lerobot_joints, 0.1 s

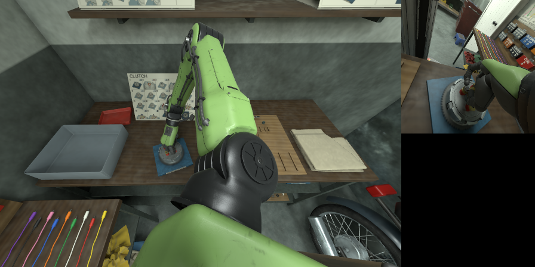R joints -62 122 98 39 41, 354 -343 96, -1 2 -100, -1 100 2, 0, tips 9 37 106, 27 55 108, 7 45 70, -10 43 61. Torso joints 791. Base. Head -66 52. Camera 81 -69 689, 25 -56 -79, -91 -41 0
{"j1.pos": -61.9, "j2.pos": 121.9, "j3.pos": 97.8, "j4.pos": 38.9, "j5.pos": 41.2, "grip.pos": 0, "thumb_x.pos": 8.9, "thumb_y.pos": 36.6, "thumb_z.pos": 106.1, "index_x.pos": 26.7, "index_y.pos": 54.9, "index_z.pos": 107.9, "middle_x.pos": 6.6, "middle_y.pos": 44.7, "middle_z.pos": 69.8, "ring_x.pos": -9.9, "ring_y.pos": 42.6, "ring_z.pos": 60.8, "t1.pos": 791.4, "forward.pos": 0.0, "left.pos": 0.0, "turn_left.pos": 0.0, "pan.pos": -66.0, "tilt.pos": 52.1}

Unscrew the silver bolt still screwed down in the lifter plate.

{"j1.pos": -61.8, "j2.pos": 121.9, "j3.pos": 97.9, "j4.pos": 38.7, "j5.pos": 41.1, "grip.pos": 3, "thumb_x.pos": 13.9, "thumb_y.pos": 33.6, "thumb_z.pos": 105.1, "index_x.pos": 23.7, "index_y.pos": 59.9, "index_z.pos": 107.9, "middle_x.pos": 6.6, "middle_y.pos": 44.8, "middle_z.pos": 69.1, "ring_x.pos": -9.9, "ring_y.pos": 42.6, "ring_z.pos": 60.9, "t1.pos": 791.4, "forward.pos": 0.0, "left.pos": 0.0, "turn_left.pos": 0.0, "pan.pos": -66.0, "tilt.pos": 52.1}
